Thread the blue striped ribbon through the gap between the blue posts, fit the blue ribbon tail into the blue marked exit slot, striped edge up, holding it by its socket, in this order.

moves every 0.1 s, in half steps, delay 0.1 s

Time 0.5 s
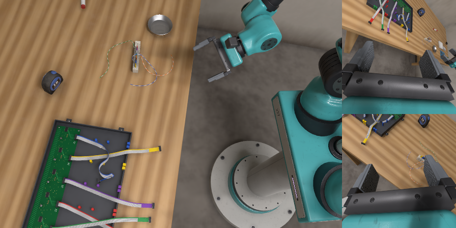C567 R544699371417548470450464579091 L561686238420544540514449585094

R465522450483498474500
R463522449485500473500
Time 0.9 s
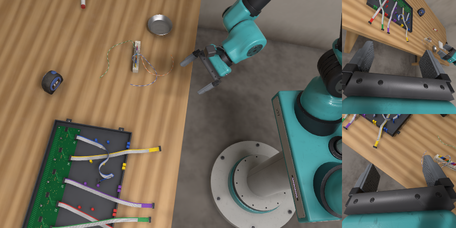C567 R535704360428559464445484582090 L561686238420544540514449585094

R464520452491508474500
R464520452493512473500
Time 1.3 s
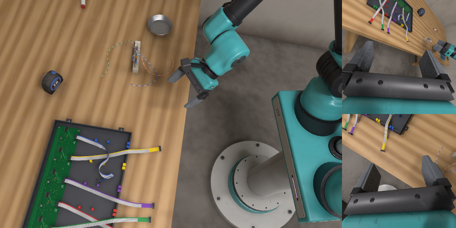C567 R527708350439571465450500587086 L561686238420544540514449585094

R481510480501508490500
R483508480500508492497
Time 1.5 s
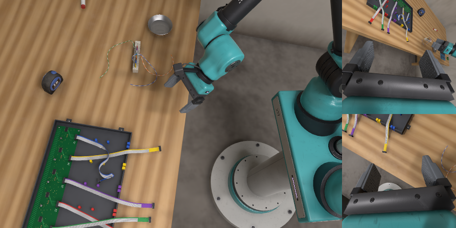C567 R525710347442574466453503588086 L561686238420544540514449585094

R484508477500510492496
R474514467504514487500
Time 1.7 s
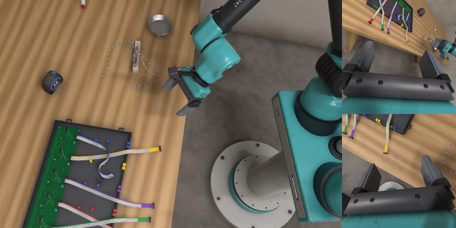C567 R523711345443576467455505589082 L561686238420544540514449585094

R464518458505520483500
R461520455505524483500
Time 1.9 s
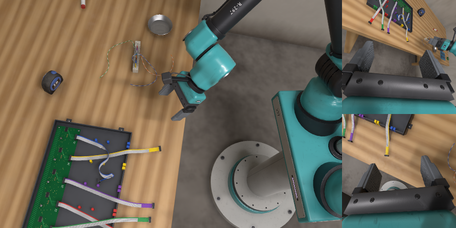C567 R520712341446579472461506592082 L561686238420544540514449585094

R461518455505524485496
R461518455506526487500
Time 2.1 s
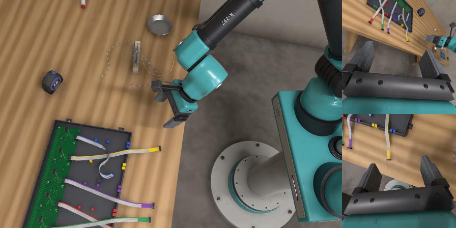C567 R516715336449583479470506595078 L561686238420544540514449585094

R462518453507528490500
R462520453509528490500
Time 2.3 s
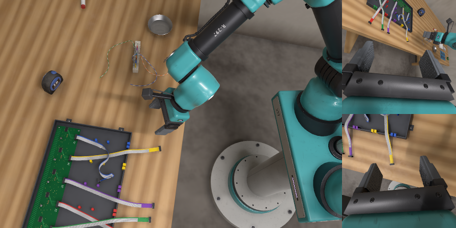C567 R511717331451586486481505598078 L561686238420544540514449585094

R461520455510530493496
R461518455509530496500
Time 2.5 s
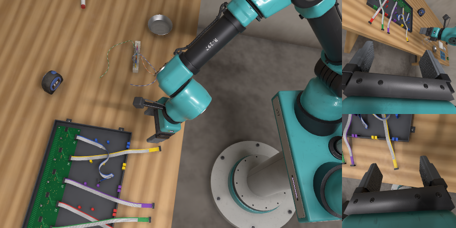C567 R507719326453588494492502600074 L561686238420544540514449585094

R461516455509530498500
R460518457510532501500
